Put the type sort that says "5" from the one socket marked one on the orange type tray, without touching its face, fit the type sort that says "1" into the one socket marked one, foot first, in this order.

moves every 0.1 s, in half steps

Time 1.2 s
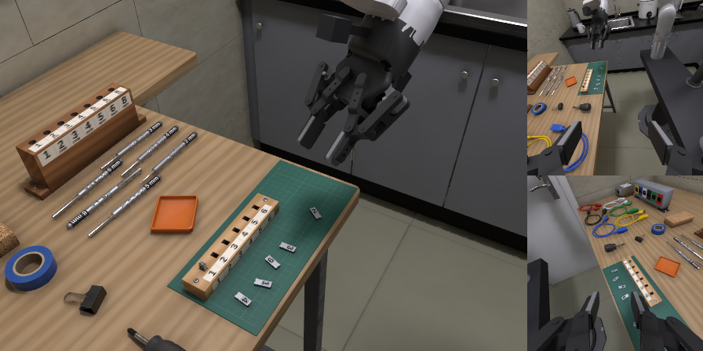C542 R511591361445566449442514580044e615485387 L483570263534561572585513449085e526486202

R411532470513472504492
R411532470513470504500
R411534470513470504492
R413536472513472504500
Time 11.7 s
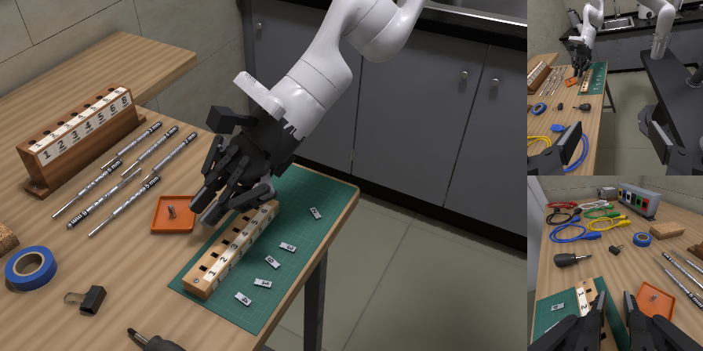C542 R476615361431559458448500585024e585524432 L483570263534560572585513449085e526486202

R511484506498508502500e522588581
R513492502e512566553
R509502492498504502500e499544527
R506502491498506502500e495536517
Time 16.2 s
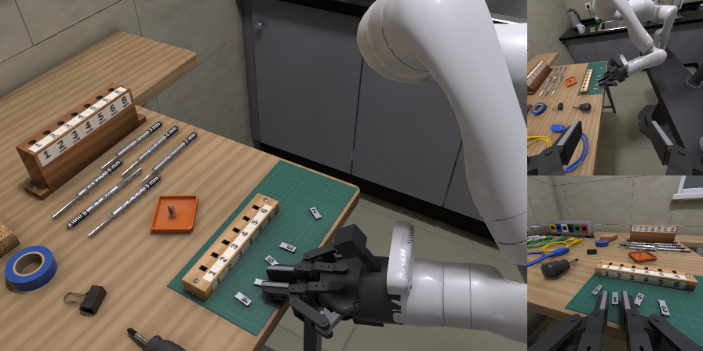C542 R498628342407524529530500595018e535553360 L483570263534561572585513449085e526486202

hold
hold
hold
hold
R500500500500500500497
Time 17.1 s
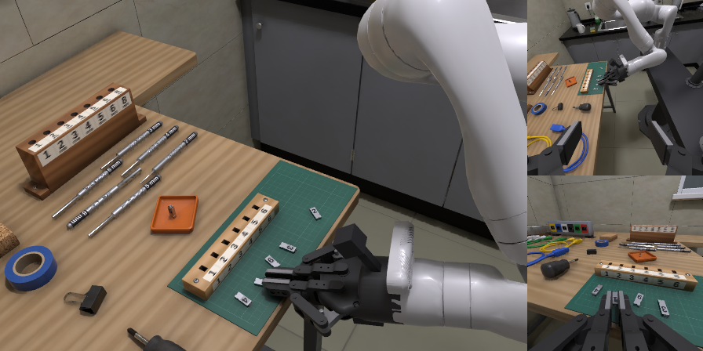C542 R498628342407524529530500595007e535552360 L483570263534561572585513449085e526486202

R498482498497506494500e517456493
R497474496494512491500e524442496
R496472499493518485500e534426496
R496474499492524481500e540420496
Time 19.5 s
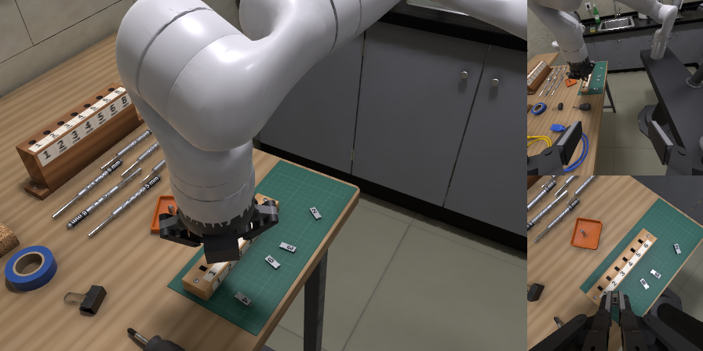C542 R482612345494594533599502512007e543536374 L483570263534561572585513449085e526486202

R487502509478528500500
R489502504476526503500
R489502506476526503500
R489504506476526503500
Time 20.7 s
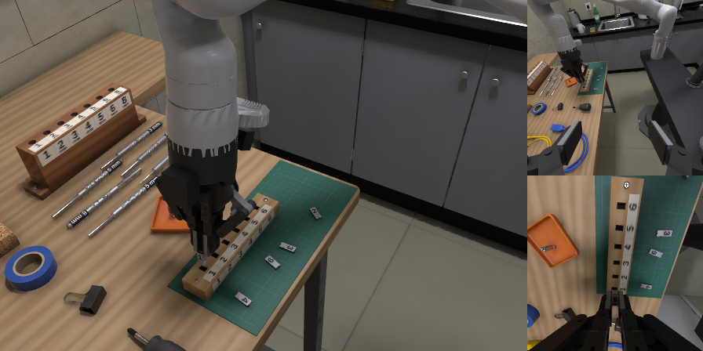C542 R477616348489598485587502450007e550540405 L483570263534560572585513449085e526486202

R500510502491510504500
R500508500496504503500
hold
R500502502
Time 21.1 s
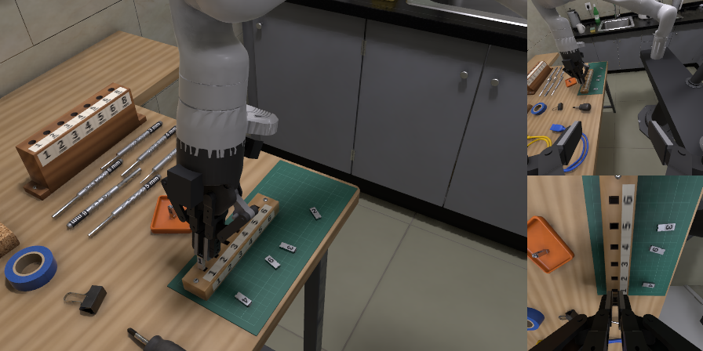C542 R477618349486597481584502446007e552540409 L483570263534560572585513449085e526486202

hold
hold
R500500500502500498500
R500500498505500495500
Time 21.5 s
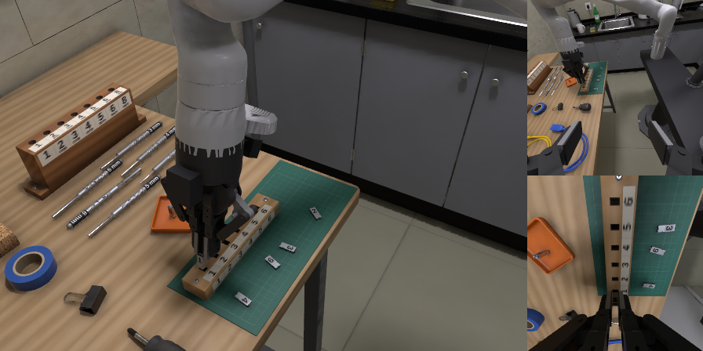C542 R476618349487598482584502446007e552540409 L483570263534561572585513449085e526486202

R500500498513500491500
R498498498519500490500
R496498499517500491500
R498500498513500491500
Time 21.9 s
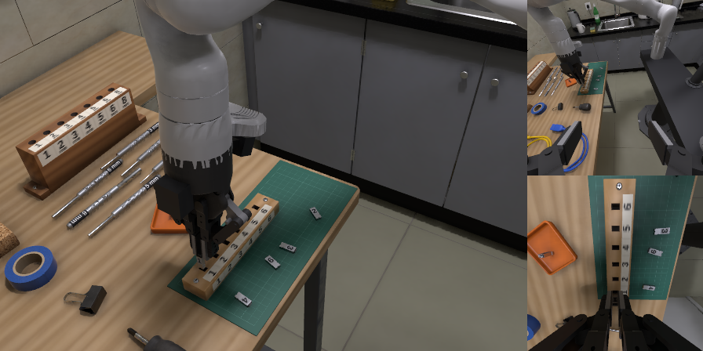C542 R476617348494600493584502446007e547540398 L483570263534561572585513449085e526486202

R500504500509500494500
hold
R500502500
hold
hold
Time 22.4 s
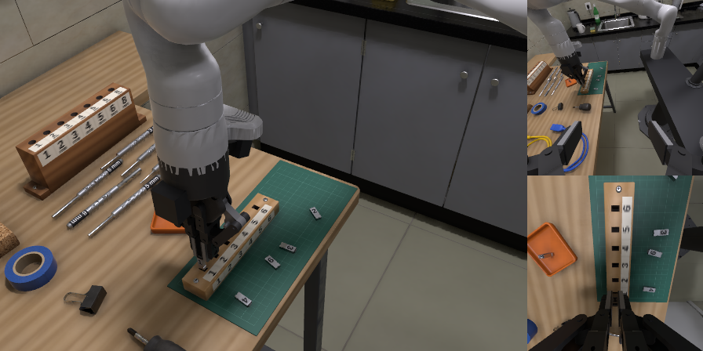C542 R476618348496600496584502446007e545540395 L483570263534561572585513449085e526486202

hold
R500500500
R500502500
R500504500
R500506500
R500506500
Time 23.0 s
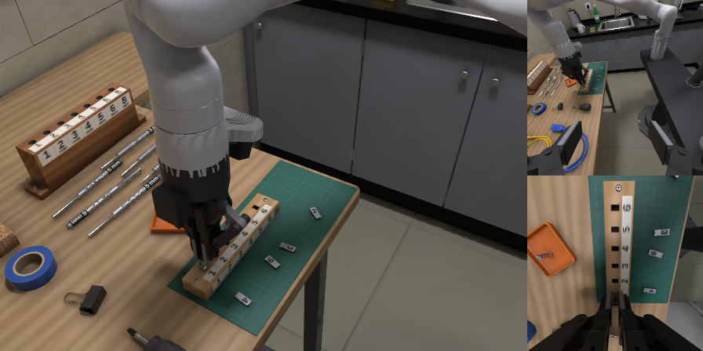C542 R476619348495600496584502446007e545541395 L483570263534561572585513449085e526486202

hold
hold
hold
R500498500
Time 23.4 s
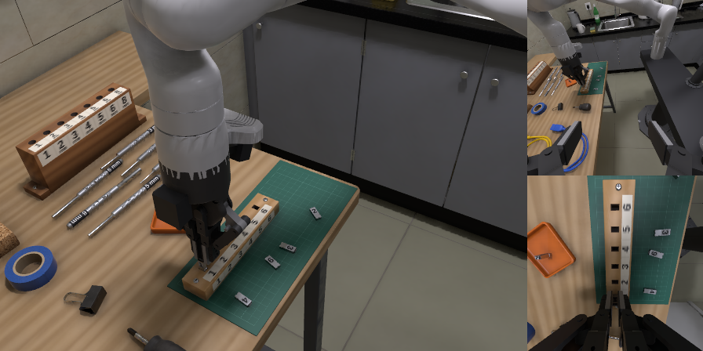C542 R476619348496600496584502446007e545541395 L483570263534561572585513449085e526486202

R500494500
hold
R498498498
R498504500
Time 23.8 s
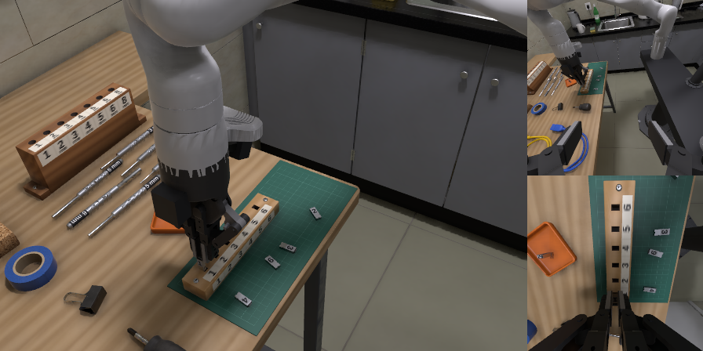C542 R476619348495600496584502446007e545541395 L483570263534561572585513449085e526486202

R500506500
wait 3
R500502500
R500500500
R500498500502500500500
R500500500
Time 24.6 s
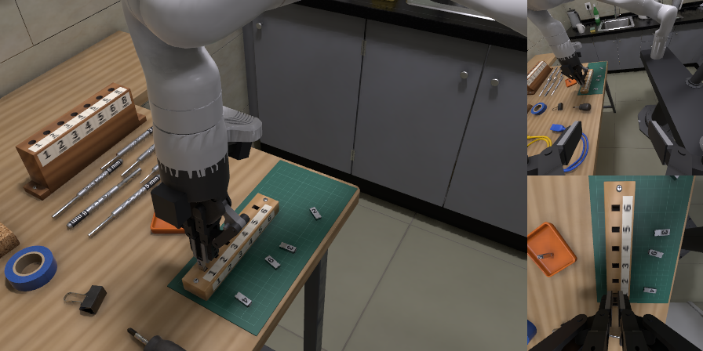C542 R476619348496600497584502446007e545541394 L483570263534561572585513449085e526486202

R500502500
R500504500500502500500
R500506500
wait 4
R502506500
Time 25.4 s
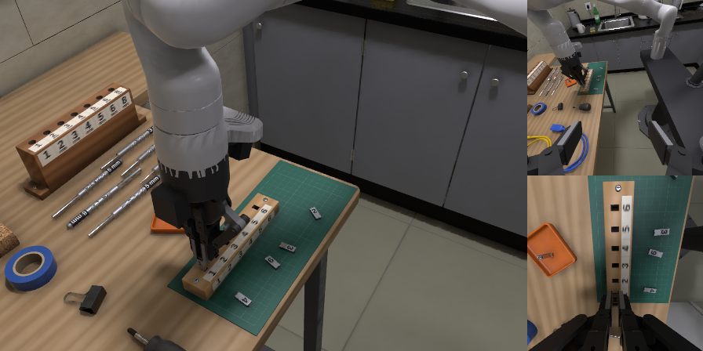C542 R476619348495600497584502446007e545541394 L483570263534561572585513449085e526486202

hold
hold
hold
hold
R500500500
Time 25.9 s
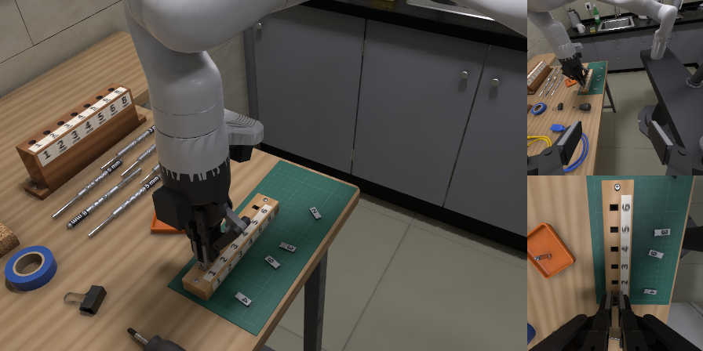C542 R476620348496600497584502446007e545541394 L483570263534561572585513449085e526486202

hold
R500502500
R500504500
R500508500
R500510500
R500508500
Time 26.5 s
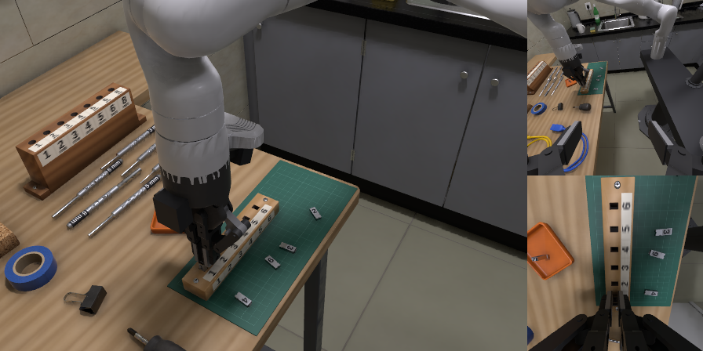C542 R476621348496600497584502445007e545541395 L483570263534561572585513449085e526486202

R500506500
hold
hold
R500502500500500500519
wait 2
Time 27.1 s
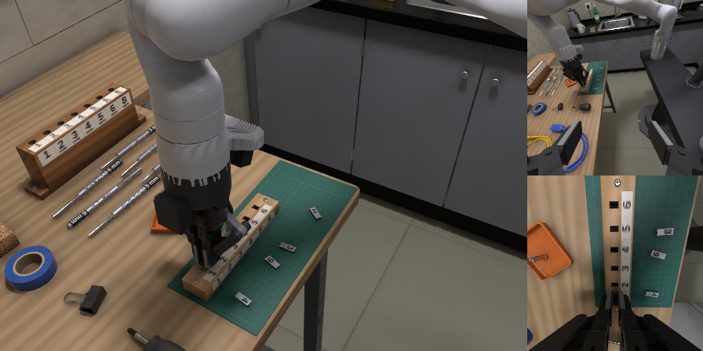C542 R476621348495600497584502445007e545542395 L483570263534561572585513449085e526486202

hold
hold
hold
R500496500
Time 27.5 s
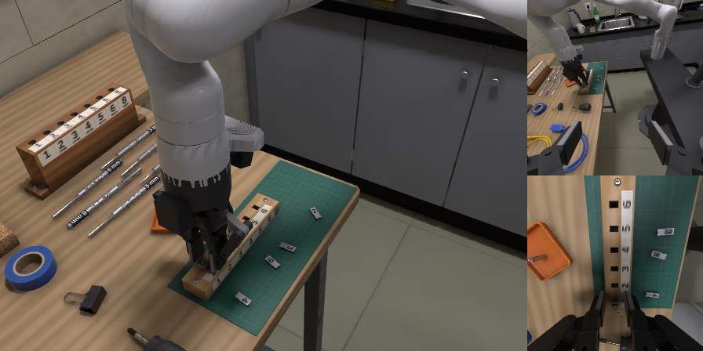C542 R476622348496600497584502445026e545542395 L483570263534561572585513449085e526486202

R500490500
R500478500500500500504
R500464500
R502446500500500500516
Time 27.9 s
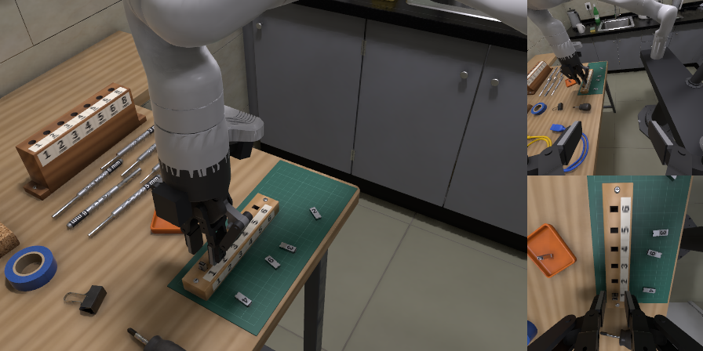C542 R476617348495600497584502445027e545540394 L483570263534561572585513449085e526486202

R505430503
R503422504500500500528
R503424504
R504436501500500500508
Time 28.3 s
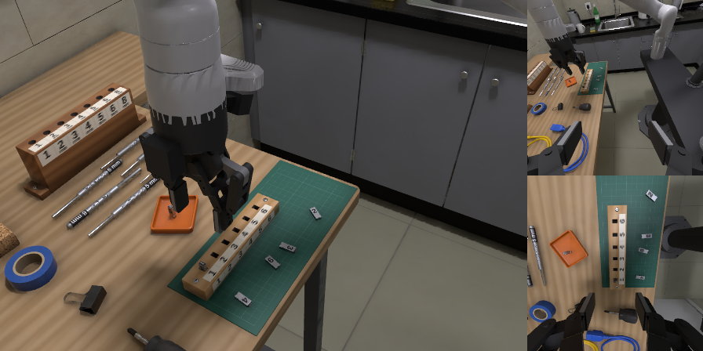C542 R477601349495600497584502445055e548533390 L483570263534561572585513449085e526486202

R504456499
R500478502
R500492502
hold
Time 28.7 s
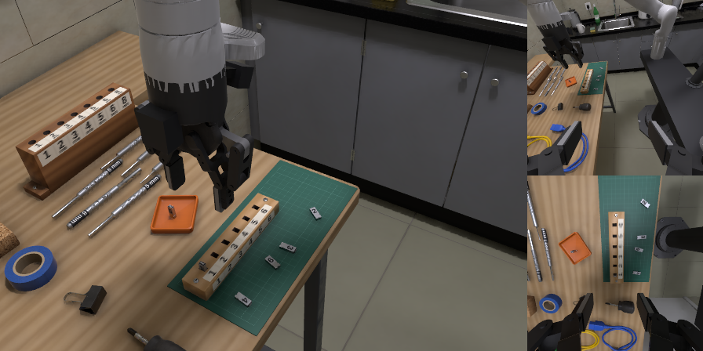C542 R478594349495600497584502445060e549530389 L483570263534561572585513449085e526486202

hold
hold
hold
hold
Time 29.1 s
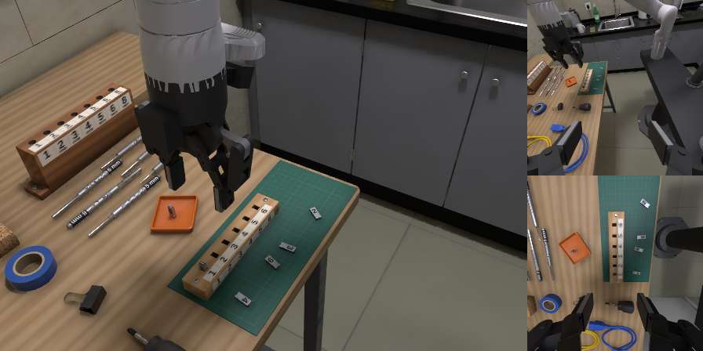C542 R478594349495600497584502445060e549530388 L483570263534561572585513449085e526486202

hold
hold
hold
hold
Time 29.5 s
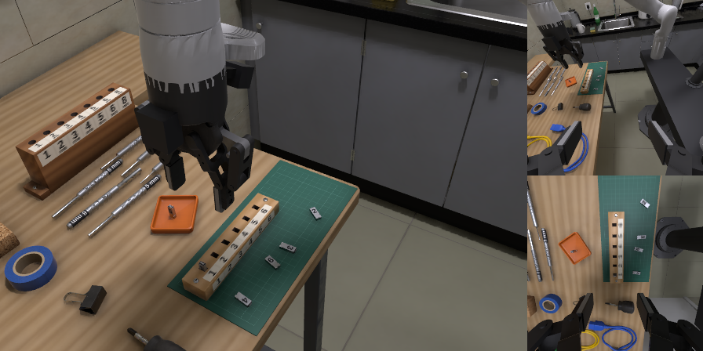C542 R478594349495600497584502445060e549530388 L483570263534561572585513449085e526486202

done
